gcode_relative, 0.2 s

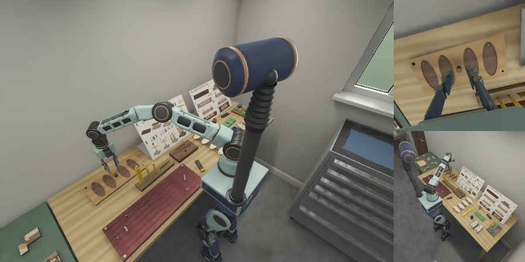R 579 386 91, 1 0 -100, 2 -100 0, 40. Base. Camera -233 562 942, 51 -57 -65, -74 -67 0

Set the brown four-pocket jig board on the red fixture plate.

G91 G1 X-4.5 Y2.6 Z-14.1
